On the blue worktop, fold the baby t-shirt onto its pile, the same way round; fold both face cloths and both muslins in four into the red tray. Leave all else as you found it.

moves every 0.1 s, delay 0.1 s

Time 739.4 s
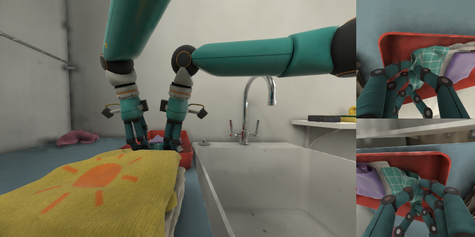C503 R493523336482595524495524403000t500499643i512515644m488507650e575472297 L474524337520595523501476597001t500507646i512483645m488494649e501448262 E497503

R499502494496500500500 L499503494495500500500
R500501497
R500501499499500500500
hold
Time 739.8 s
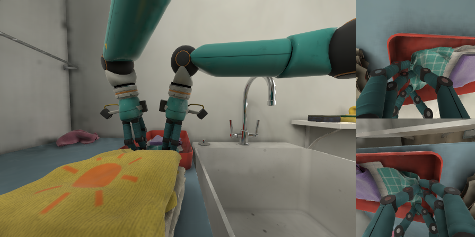C503 R493523335482596521495520402000t500499643i512515644m488507650e575472297 L474525335520596519501480598001t500507646i512483645m488494649e500448263 E497503

Rt500510495
Rt500509495m500482491 Lt500485492m500516492
R500498500499500500500t500502498i500501500m500490494 L500497500t500492495i500502500m500509495
R500496501t500488501i500504501m500504496 L500495501499500500500t500506498i500498501m500494497
R500495501t500479502i500507502m500514497 L499495501t500515499i500495501m500485498
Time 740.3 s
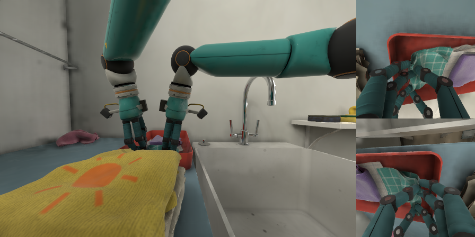C503 R493523335482596519495519402000t500499643i512515644m488507649e574472297 L474524335520596519501480598002t500507646i512483645m488494648e500448263 E497503

R500496501t500477503m500516498 L500497500t500517500i500495501m500483499
R500496500 L500497500i500496501m500486500
R500496500t500494500m500506500 L500496500t500505501
R500496500t500499500 L500496499m500498500
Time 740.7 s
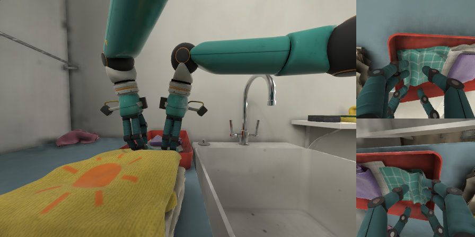C503 R493521335482596520495519402029t500476645i512521646m488522646e574471297 L474522335520596518501481598029t500524645i512478646m488478646e500447263 E497503

R500496499 L500497499
R500496499 L500497499
R500497499 L500497499
R500496498 L500496498
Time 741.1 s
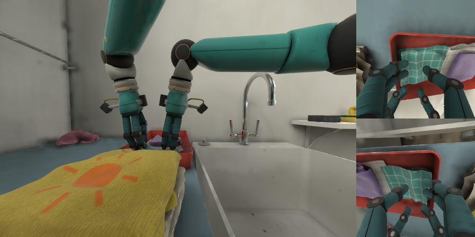C503 R493519335482596520495519402028t500476645i512521646m488522646e574470297 L474521335520596518501481598028t500523646i512478646m488478646e500447263 E497503

R500494498 L500494498
R500491498 L500491498e499492497
R500489498e500492499 L499489498
R498486500e498489499 L498486499
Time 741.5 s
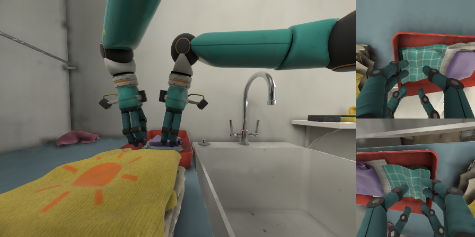C503 R493516334482596519495519402028t500477645i512521646m488522646e574469297 L474517334520596518501481598028t500523646i512478646m488478646e500444262 E497503

R497482503 L497481502
R497482506 L497481506
R496475512 L496476512e494497505
R495473515 L495473514e492500509
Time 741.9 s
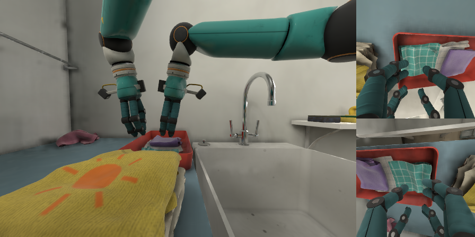C503 R492507336482596519495519402028t500477645i512521646m488522646e571463297 L472508337520596518501481598028t500523646i512478646m488478646e498441262 E497503

R493472517 L494473516e488498512
R493474515 L492475515e487496511
R492478512 L492478512e489500511
R496487507 L495486506e495501505
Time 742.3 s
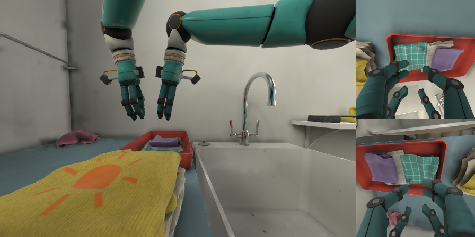C503 R489496342481596519495518402028t500477645i512521646m488522646e564458297 L469497343520596518501481598028t500523646i512478646m488478646e493440267 E497503

R498495502 Le499502502
hold
hold
hold
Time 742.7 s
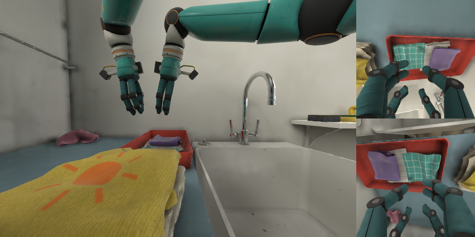C503 R488494343481596519495519402028t500477645i512521646m488522646e563457297 L469495343520596518501481598028t500523646i512478646m488478646e493440267 E497503

hold
B500502499
B500506497
B500513494
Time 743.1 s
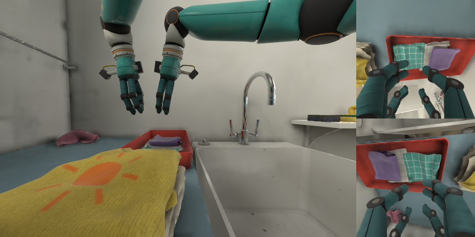C503 R488494343481596519495519402028t500477645i512521646m488522646e563457297 L469495343520596518501481598028t500523646i512478646m488478646e493441267 E497503

R499500500 B500520490
B500526487
B500531485
B500533484
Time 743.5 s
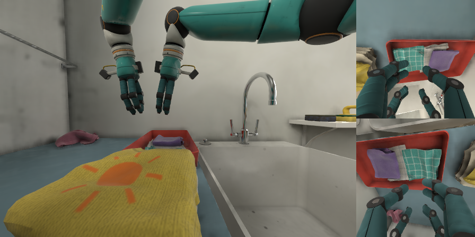C503 R489494343481596519495519402028t500477645i512521646m488522646e563457297 L469495343520596518501481598028t500523646i512478646m488478646e493441267 E497503

B501533484
B501533484
B500531484
B500527486
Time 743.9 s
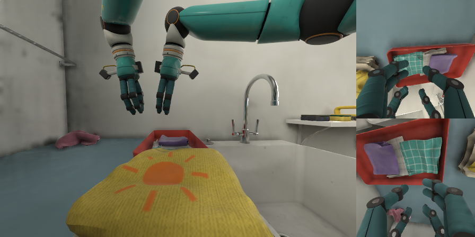C503 R489494343481596519495519402028t500477645i512521646m488522646e564457297 L469496343520596518501481598028t500523646i512478646m488478646e493441267 E497503

B500522489
B500516492
B500509495
hold
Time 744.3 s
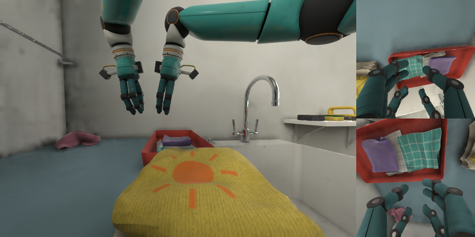C503 R489494343482596519495519402028t500477645i512521646m488522646e564457297 L469496343520596518501481598028t500523646i512478646m488478646e493441267 E497503

hold
R501500499t500497500i500504500m500503500 L492500500500503502500t500503500i500498500m500498500 B500500500
R499500497499499500500t500496500i500505500m500504500 L481501500501507505500t500511500i500489500m500489500
R496500495499498499500 L469503501501510507500t500519499i500481500m500481500
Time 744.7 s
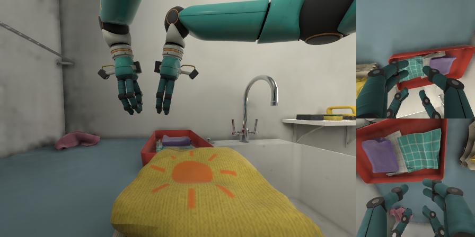C503 R488494342481596519496518402032t500475645i512524646m488524646e563457297 L465496344517597518507481598034t500526646i512475647m488476646e492441268 E497503

R496500493499497499500 L463504501501513509500t500519500i500481500m500481500
R497500491499497500500 L460504503502514510500e487501511
R497500490498497500500 L460505504502514511500t500506500m500493500e487499509
R496499489498497499500 L460506505502514511500
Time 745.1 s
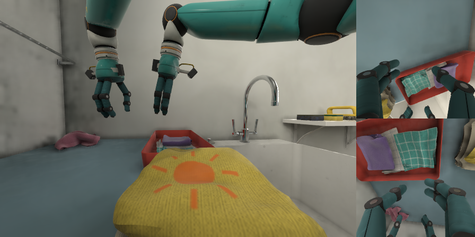C503 R487494339481597516500516401036t500473645i512526646m488526646e563457297 L448497345507598518529480594070t500544646i512457647m488458646e486441273 E497503

R494499487498496499500 L461508507502515510500
R493499485498495499500 L460508509502514510500
R494500483497494499500 L461510510501514511500e483506513
R493500481497494499500 L462512512501514511500e483507512
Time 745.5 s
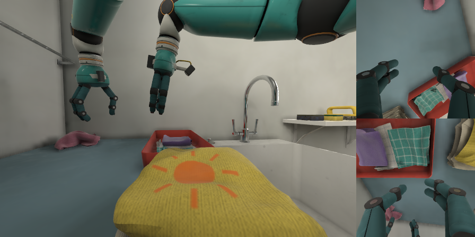C503 R484493332482598512507513401036t500473645i512526646m488526646e562456297 L431501349496598521551484584071t500545646i512457647m488457647e479443279 E497503

R492499480497495499500 L463513513502514511500e483508512
R492498480497495499500 L466512516503514510500
R492500479497494499500 L468513518502514510500
R491500478497493499500 L469514521502515511500
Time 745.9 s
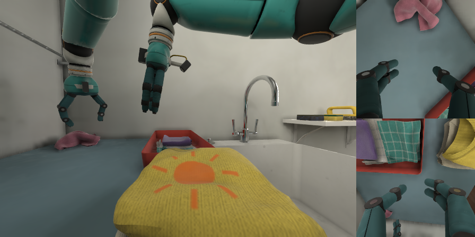C503 R481493324482598507515509402036t500473645i512526646m488526646e561456297 L417506355488596525568490573071t500545646i512457647m488457647e473446283 E497503

R491499477497493499500 L471514524502514511500
R491499476496493499500 L472516526502514510500
R491499478496493499500 L471517526502514510500
R491499480497494499500 L470519525502512509500e472517510
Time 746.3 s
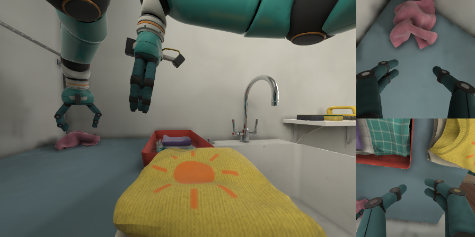C503 R477493313483599499526504404036t500473645i512526646m488526646e557457297 L403514367478592532584501554071t500545646i512457647m488456647e461455290 E497503

R493499482497495499500 L471519523502509506500e468516509
R495500487498496499500 L477516518502506504500e472513507
R496500491498497499500 L483512513501504503500
R498500495499498500500 L492507507
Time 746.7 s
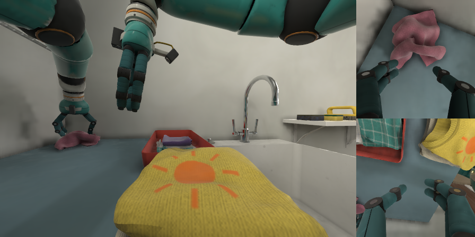C503 R474493307485599495532500405036t500473645i512526646m488526646e554457297 L393521376475590536589507545071t500545646i512457647m488456647e449461293 E497503

hold
R501500500
hold
L500500500
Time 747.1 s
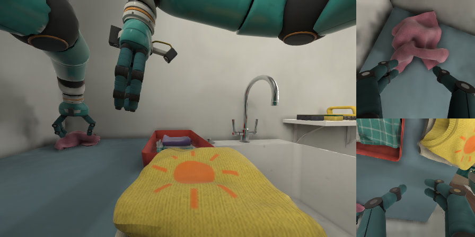C503 R474493307485599495533500406036t500473645i512526646m488526646e554457297 L392521376475590536589507545071t500545646i512457647m488456647e448462293 E497503

L499503502
L498507503
L496512504500499500500
L495515505
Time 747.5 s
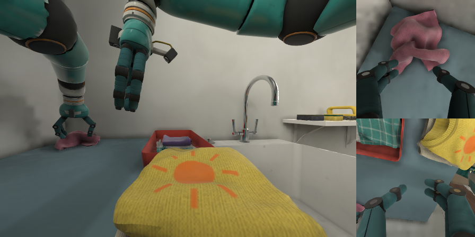C503 R474493307485599495533500406036t500473645i512526646m488526646e554457297 L391524377475590536589507545071t500545646i512457647m488456647e446465294 E497503

L496517505
L497517504
L498514503501499500500
L499510502
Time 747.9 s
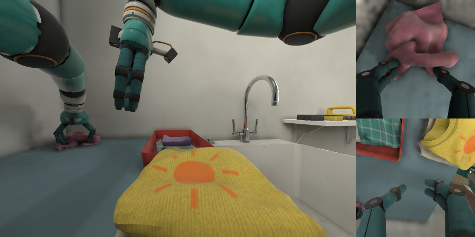C503 R474493307485599495533500406036t500473645i512526646m488526646e554457297 L390530379475590536589507546071t500545646i512457647m488456647e442469294 E497503

L500506501500500500500
hold
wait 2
L500502501
hold
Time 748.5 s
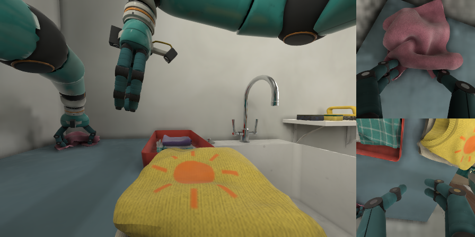C503 R474493307485599495533500406036t500473645i512526646m488526646e554457297 L390532379474590536588507546071t500545646i512456647m488456646e441471294 E497503

L499502500
Li500499500
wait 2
L500502500
L500503500
hold
Lm500500501
hold
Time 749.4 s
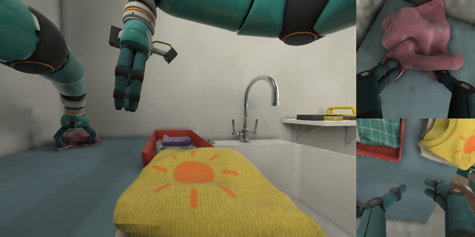C503 R474493307485599495533500406036t500473645i512526646m488526646e554457297 L389533379474590536588507546072t500545646i512456646m488456647e441471294 E497503

hold
L500503500499500500500
hold
L501503499499501500500
L502503496t500501500i500501501
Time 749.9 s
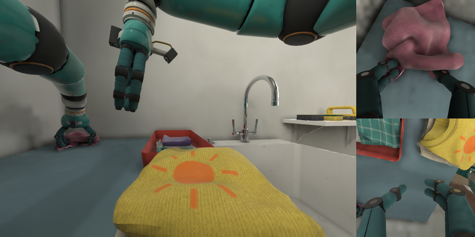C503 R474493307485599495533500406036t500473645i512526646m488526646e554457297 L390533379474590535588508546072t500545645i512456646m488456647e441471294 E497503

L503503493498501499500
L504503490
L505503487498501498500i500501500
L506503485m500500499e516490499
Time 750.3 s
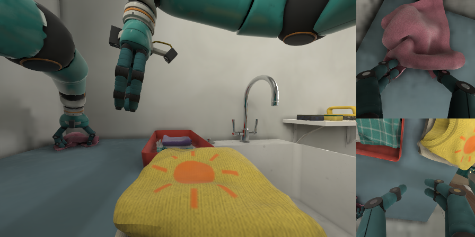C503 R474493307485599495533500406036t500473645i512526646m488526646e554457297 L391533376474590534589508545072t500545645i512456647m488456647e445470294 E497503

L507503482498500499500e519489498
L508503480498500499500
L507503482498501499500
L505503486i500500499m500499500
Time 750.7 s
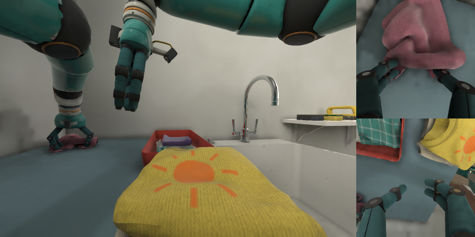C503 R474493307485599495533500406036t500473645i512526646m488526646e554457297 L394533368476591533590508543072t500545645i512457647m488457646e454465293 E497503

L502503492499500499500
hold
Lt500499500
hold
hold
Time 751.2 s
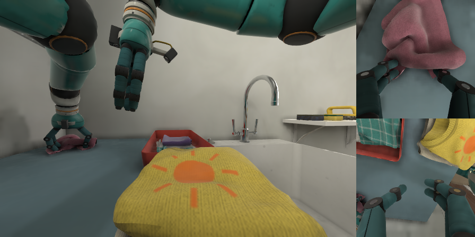C503 R474493307485599495533500406036t500473645i512526646m488526646e554457297 L394533366477592532590507543072t500545645i512456646m488456646e456464293 E497503

Le497495500
Lm500499501e496490499
Li500500501e496490499
L502503495
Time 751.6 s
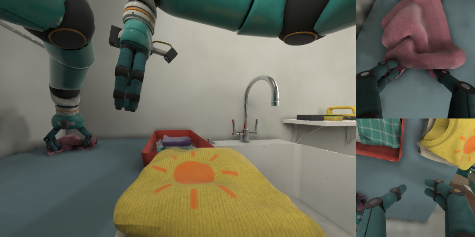C503 R474493307485599495533500406036t500473645i512526646m488526646e554457297 L394533366477592532590507543072t500545645i512456646m488456647e455461292 E497503

L504503490
L507503483498501499500e514497497
L509503477498502499500e521499495
L510503474498502499500e522497494
